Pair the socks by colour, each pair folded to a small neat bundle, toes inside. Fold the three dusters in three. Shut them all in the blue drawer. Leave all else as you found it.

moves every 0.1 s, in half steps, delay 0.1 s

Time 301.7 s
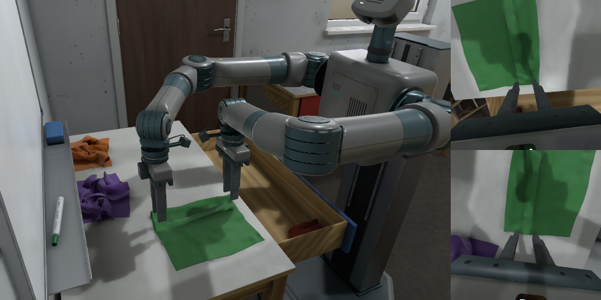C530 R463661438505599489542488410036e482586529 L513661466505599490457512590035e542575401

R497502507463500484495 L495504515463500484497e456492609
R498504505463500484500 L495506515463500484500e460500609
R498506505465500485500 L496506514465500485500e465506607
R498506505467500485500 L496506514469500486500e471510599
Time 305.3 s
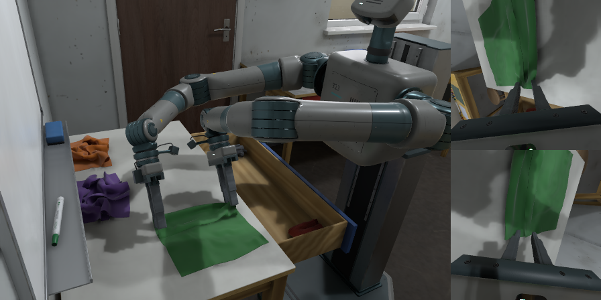C530 R464667434524582448535443426030e481606547 L514667461524582449464557574030e533578426

L503498497
hold
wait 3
R504498495
hold
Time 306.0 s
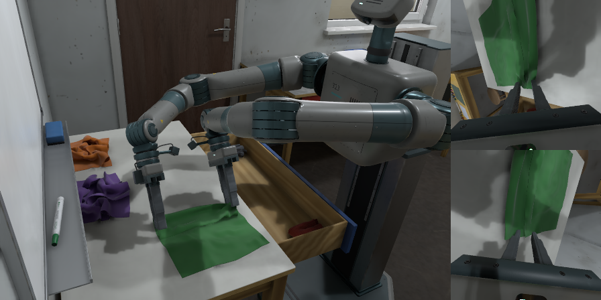C530 R465667433524582448535443426030e481606547 L515667461525582449464557574030e533578426

hold
hold
L503498499
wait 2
R503500499500500500494 L502498501500500500494
R502502501500500500488 L502500501500500500488
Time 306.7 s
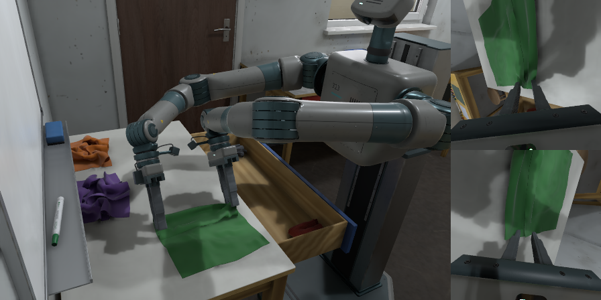C530 R465667433524582448535443426024e481606547 L515667461525582449464557574030e533578426

R501502503 L501502503
R500502504500500500494 L500504504500500500482
R499502506 L500504504
R499504506500500500496 L499506506500500500478
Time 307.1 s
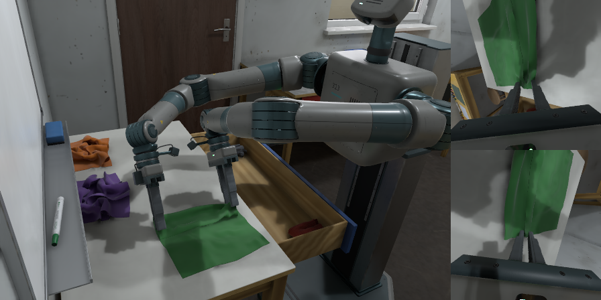C530 R464668433524582448535443426012e481607547 L514668461525582449464557574015e533578427

R499504506
R499504506500500500494e500500500 L498504504500500500495
R500502504 L500502504
R500502504 L500504504e499502508
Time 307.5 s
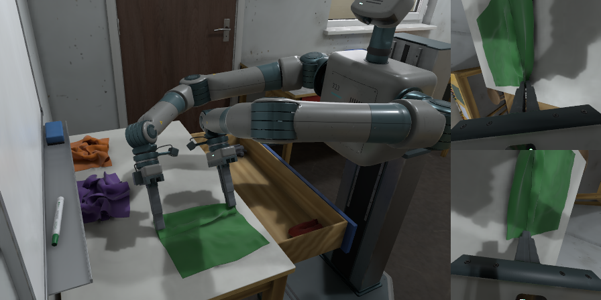C530 R464669435524582448535443426000e481607548 L514668462525582448464557574004e533579428

hold
hold
hold
hold
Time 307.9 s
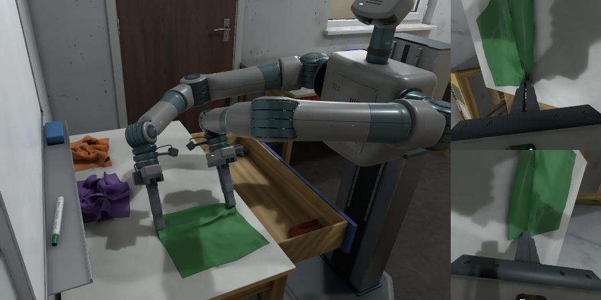C530 R464669435524582448535443426000e481607548 L514669462525582448464558573004e533579429

R502496501 L504498495502500501510
R501494503 L505496494502500501520
R499492506 L507492490
R499490508499500502510 L506488492502500501506
R498484510503500503500 L504480495504500502500
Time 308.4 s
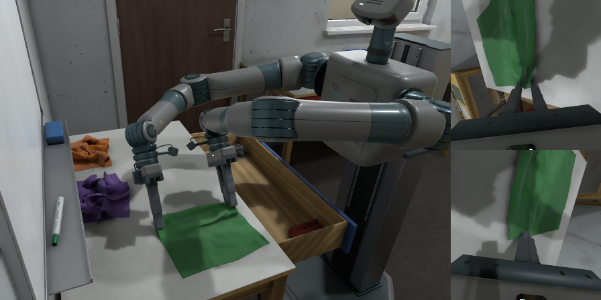C530 R463669436524582448535443426000e481607549 L514668461525582448464558574029e533578427

R499474513507500503520 L501472503507500503505
R501460513511500505500 L500460511511500505500
R502450514515500507510 L497456516515500507506
R503450512515500507500 L496456520515500507500
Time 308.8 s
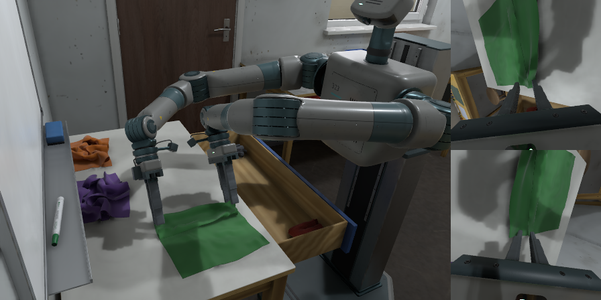C530 R463665438523584451536446424030e480602549 L514664462524584452463554576040e534574424

R502456510515500507500 L496462518513500506500
R502470505 L499476513509500504500
R503484503
L502494501
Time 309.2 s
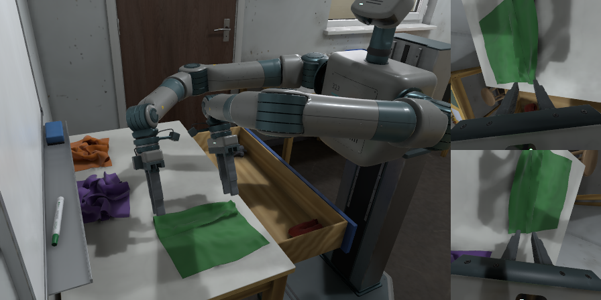C530 R463659439520588457538453420030e479596548 L513659465521588457462547579040e535571422

hold
hold
hold
R507496494502506501500 L505498494501494503500
R509496491504512502504 L509496489503488503500
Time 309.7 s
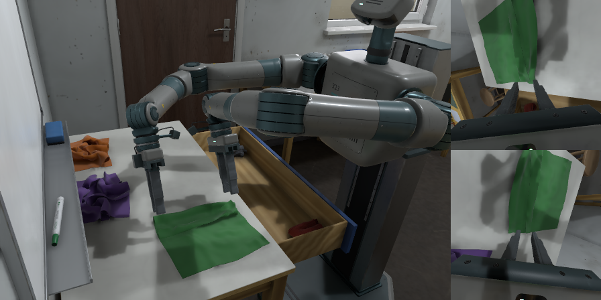C530 R463658439520588457538453420030e479596548 L513658465521588458462547580040e535571421

R514494484507518503500 L513494482506482505500
R515492481507522503500 L514492478509478504504
R518490475509528504500 L516492474511474505500
R518490475511530505503 L517492471510470507500
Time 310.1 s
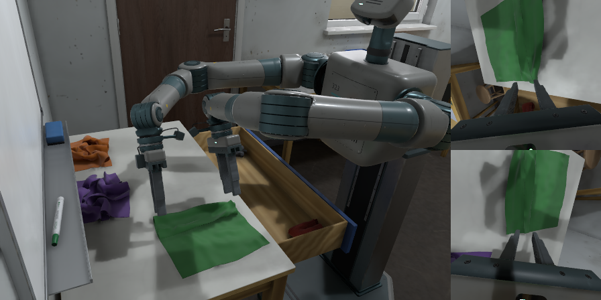C530 R465658437514590459530456415034e479593546 L515658462522590463453543577044e537571415

R521490472514534504500 L519490467509466509500e527490435
R522488470514536504500 L522490466509462509500
R524488467514540502500 L523488462511460509500
R524488467514542502503e511462441 L523490462511458509500
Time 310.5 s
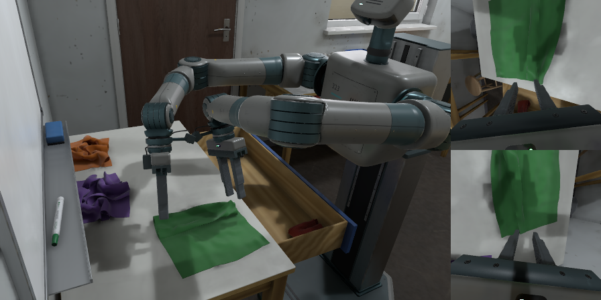C530 R467656433505593463514463408037e480588540 L517656457524593472438537569044e542569404

R526490466515542500500 L524490460510458511500
R525490468515542500504 L524492460510458511500
R525490468513542499500 L523490462510458513500
R525492468513542499500 L521492463508458512500
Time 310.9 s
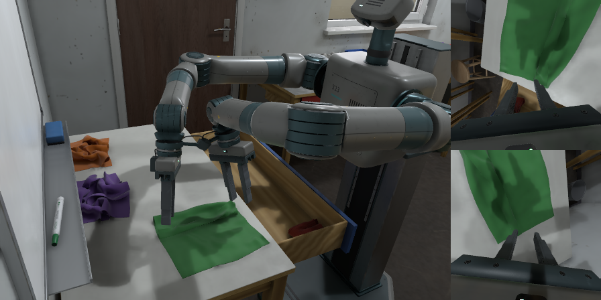C530 R471655427498596471492471405044e482582530 L521655451524596483421529554044e549568391

R525494468514540498500 L520494465506460511500
R523496469512540497500 L520496465506460511500e544494441
R523496469512538497500 L517496466506462511500
R523498469511538496500 L517498466504460511500
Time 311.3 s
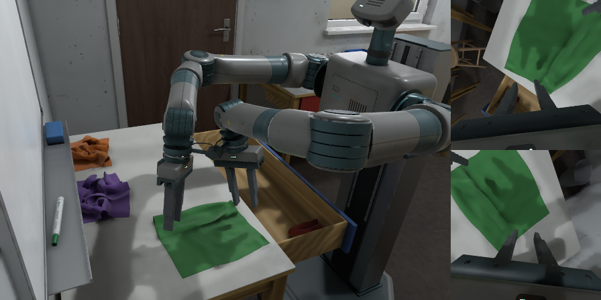C530 R474654422493598479471478407044e486579519 L524654445520598492409522536044e557567381

R525500468511540496500 L518502464504460511500
R528502467511542496500 L518504464503458512500
R529504465510544493500 L517504462501456512500
R530506463510546493500 L517504462501454512500
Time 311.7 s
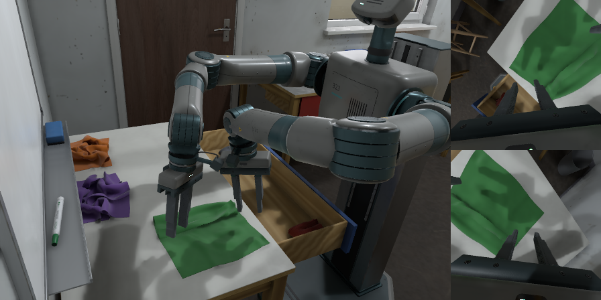C530 R478655416492599487450485415044e490578508 L526655439515599498402515515044e564566373

R530506463510546493500 L517506462501454512500
R530508463510546493500 L514508463499454513500
R528510462508544492500 L514510463499456513500
R528512467506544492500 L514512464498456510500e541502468
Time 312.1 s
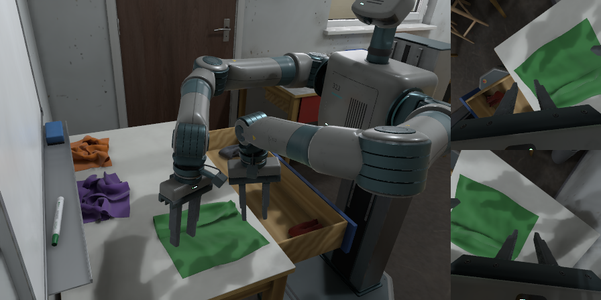C530 R483656410494600494430492429044e497579497 L529656433508600501401508490044e572567366

R525514469505540494500 L514514469498460510500e536502472
R523516473505536494500 L512516473499464508500e528498482
R520518476502532495500 L510518478497470507500e517466497
R518520479502526495500 L507522484498474505500e502424521
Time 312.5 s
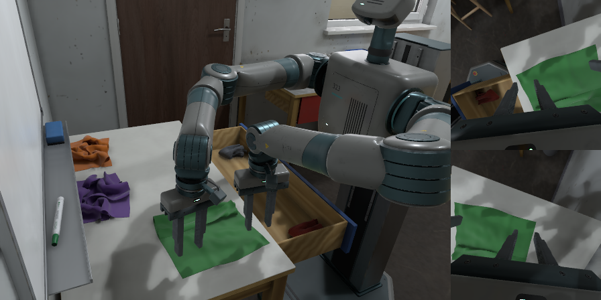C530 R487659405497600499416497446044e503582489 L530659428503600501405503469044e578566362

R513520486502520496500 L509524495498482504500e479374561
R509524491501514498500 L506524492498486504500e468340595
R506538496 L502536490498490504500e457362606
R504550500500504500500 L501544487e452400603
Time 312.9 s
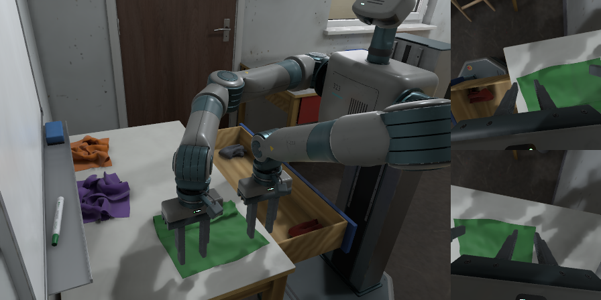C530 R489663402500600500410500456044e506586485 L532663426500600501409501459044e574544374

R502544501 L500538491e459450574
R502526501 L500522496e472478542
hold
hold
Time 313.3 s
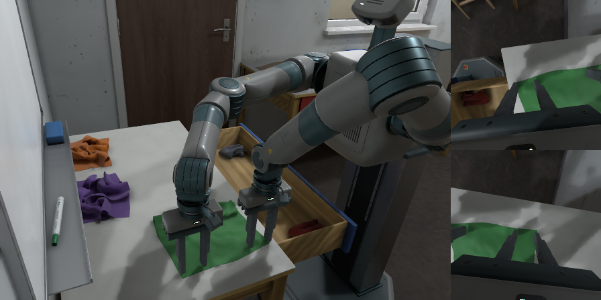C530 R489669402500600500410500457044e507589484 L531669425500600500410500457044e569537383

hold
hold
hold
hold
R500496504 L500498504
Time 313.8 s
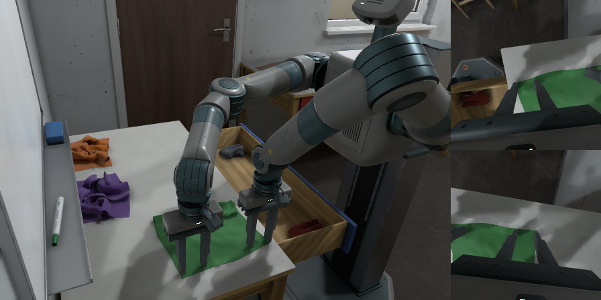C530 R489669402500600500410500457044e507589484 L531669425499600500410500457044e569537383

R499496506 Le495502506
hold
L500498504
hold
hold
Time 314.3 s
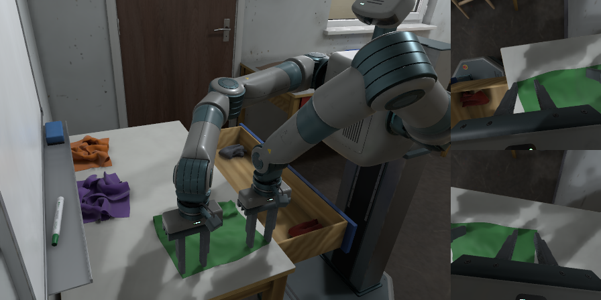C530 R488669402500600500410500457044e506589485 L531669425499600500410500457044e568536385

hold
R501504503 L501504503e493502506
R501510503 L500510504e486504511
R499514502 L500514504e484508512
R499514502 L498514504501500498500e484514506
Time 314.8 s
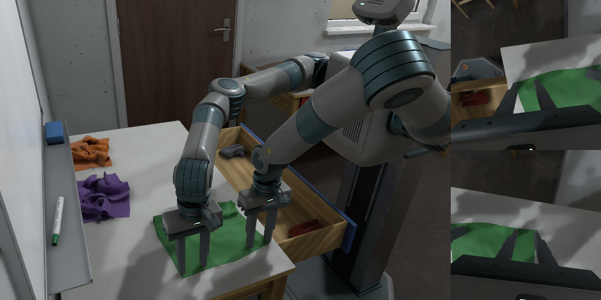C530 R488670402500600500410500457044e507590484 L531670425499600500410500457044e567536386

R499510502 L498510504e488514501
Le494512499
L501504503
hold
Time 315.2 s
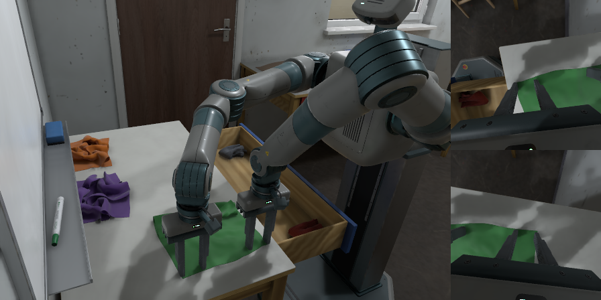C530 R488671402500600500410500457044e507591484 L531671425500600500410500457044e566537387

hold
hold
R501502503500500500492 L501504503500500500492
hold
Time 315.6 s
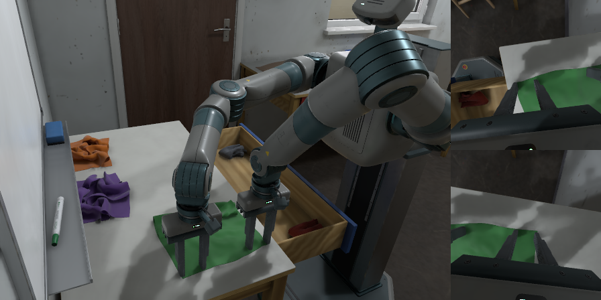C530 R488671402500600500410500457036e507591484 L531671425500600500410500457039e566537387

L501504503
hold
R503502503500500500494 L501504503500500500493
hold
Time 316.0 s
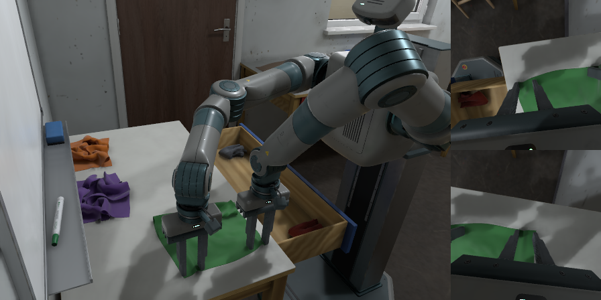C530 R488671402500600500410500457031e507591484 L531671425500600500410500457030e566537387

R503502503499500502493 L499504502500500500494
R505502504
R505502504499500502493 L499504502500500500493
L497504501
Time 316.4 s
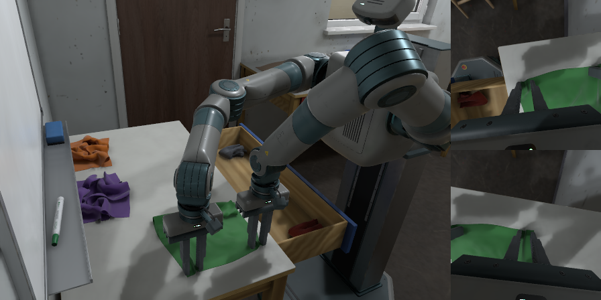C530 R489671402499600500410500457018e507591485 L530671425499600500410500457018e566537387

R505502504500500500494 L497504501500500500493
Le500518485
R502504505500500500495 L500504500500500500496
R504504506
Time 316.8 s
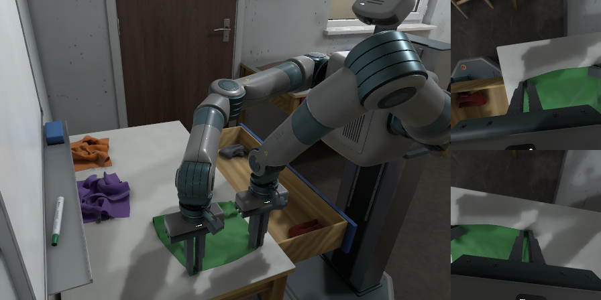C530 R490671402500600500410500457008e506590485 L529671425499600500410499457006e566538386

L502504501501500498500
L504504502501500498495
L502504501e499520487
Le500520485
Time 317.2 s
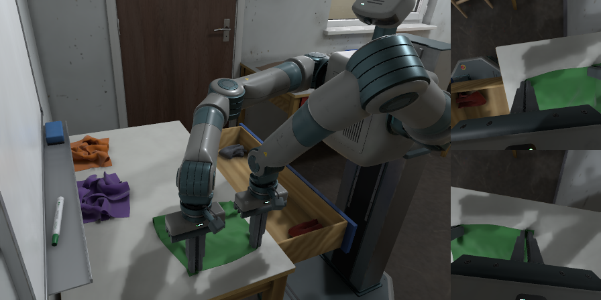C530 R490671403500600500410500457008e506590485 L529671425499600500410499457002e566538385

hold
hold
hold
hold
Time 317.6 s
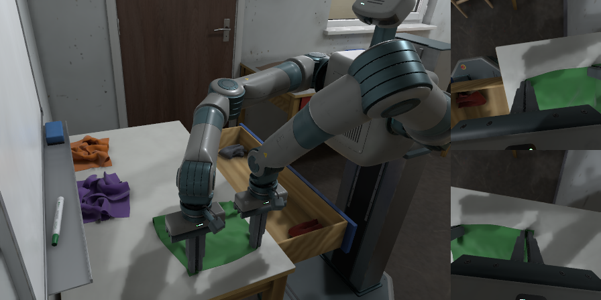C530 R490671403500600500410500457008e506590485 L529671425499600500410499457002e567540383

R501506503
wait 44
R500504504
hold
R501502503 L504502502
R501500503 L504500502
L504498502e501512492
R501496503 L503496503e505516485
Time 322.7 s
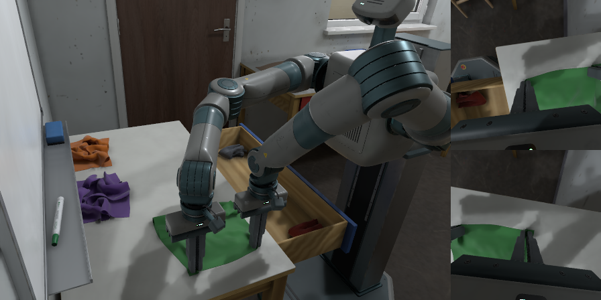C530 R490671403500600501410500457007e506590485 L529671425499600500410499457002e567540383

R500490504 L503488503e509516480
R500482504 L503480503e512514477
R499472506 L502470505e519512471
R499464506498500499495 L501466507e522518466
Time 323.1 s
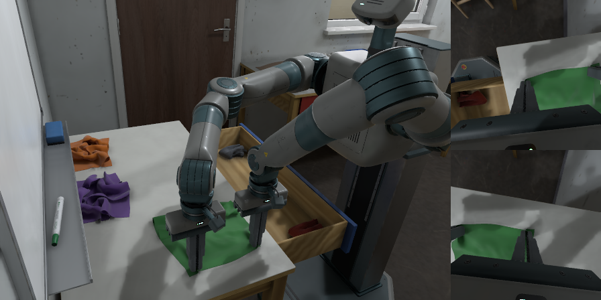C530 R490669403500600501410500457005e505588486 L529669425499600500410500457002e569541380

R499464506 L501466507e521520468
R496468505 L503470508e517518472
R497478503 L504480506e510514483
Le504510491
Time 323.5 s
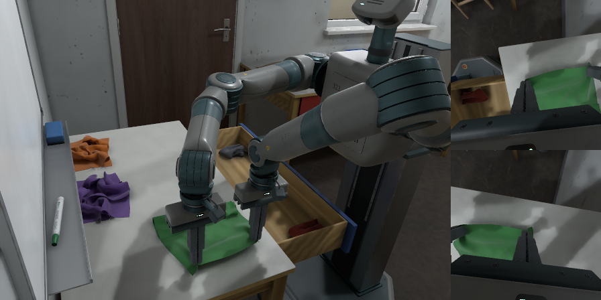C530 R490664403501600500410501457002e504586487 L528664425499600500410499457002e573543376

hold
hold
hold
R496478509 L505480504
R493458515 L504460506
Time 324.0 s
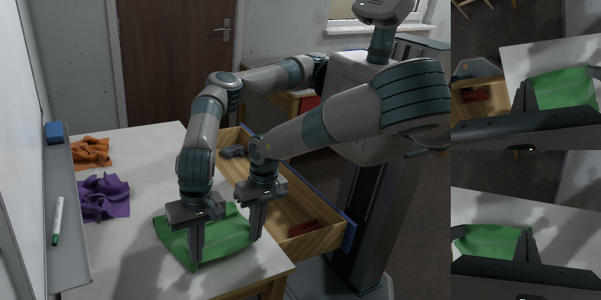C530 R490663404501600500410501457002e504585487 L528663425499600500410499457002e573543375

R491434520 L503436508
R490420526 L502422510
R487412529499502502500 L500414509501502498500
R485412533499506502500 L497412507501506498500
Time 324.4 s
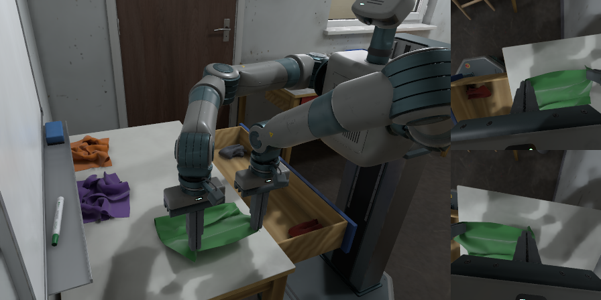C530 R489652407500600500410500457002e501578491 L528653426499600500410499457002e578537375

R479408537499512502500 L494408508501512498500
R478406540500518500500 L491406509498518499500e524464506
R473404545500522500500 L487404510498522499500e522464510
R473402547500526500500 L485404509498526499500e518468508
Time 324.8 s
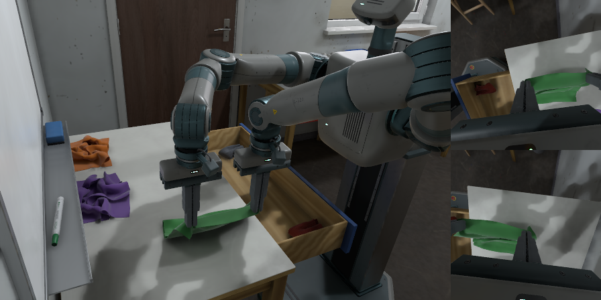C530 R486638412500600500407500464002e498569497 L527638427499600500406499465002e583531375

R470404548500530500500 L483406508500530500500e517476505
R471406546500532500500 L482408505500532500500e515480505
R472410544502534501500 L483412503500532500500
R472416544502534501500 L484418502501532498500
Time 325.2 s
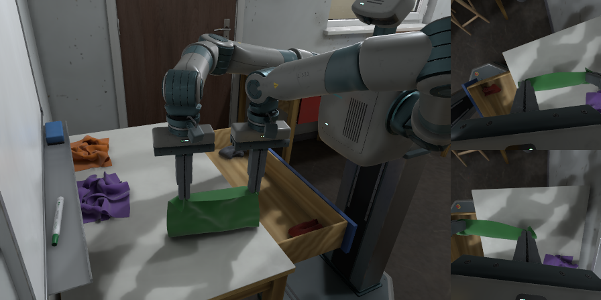C530 R481624419500600500402500480002e496561503 L524624427499600500402499481002e586527376

R472420542502532501500 L484424497501532498500
R473426541500532500500 L481428494500532500500
R471430540500532500500 L478432490498532499500
R471434540499534502500 L473434486498534499500
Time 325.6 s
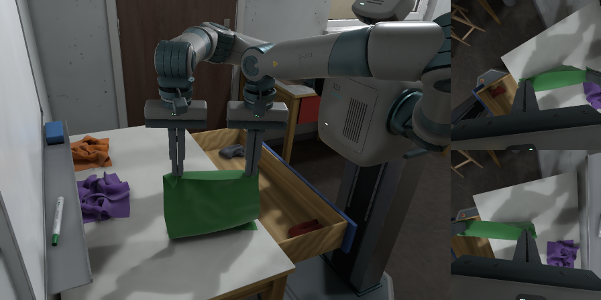C530 R477612425500600500400500498002e496554508 L520612426499600501400499498002e588526376

R471436540499534502500 L470438484498534499500
R470438537499536502500 L467440481498536499500
R470440537500538500500 L463442479500536500500e485502509
R471442535500538500500 L461444478500538500500
